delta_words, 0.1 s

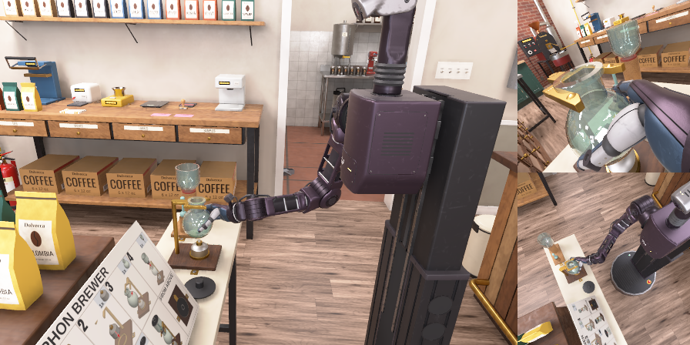R -180 563 987, -83 50 -24, -28 -1 96, 81, tips 12 -7 104, 18 96 99, 3 98 100, -11 94 100, -23 92 83. Base. Camera 706, 1 37 93, 100 -2 0

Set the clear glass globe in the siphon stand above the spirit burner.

R right 0 close 2t499500500i500500501m499500500r499500500l500501500 B500500500
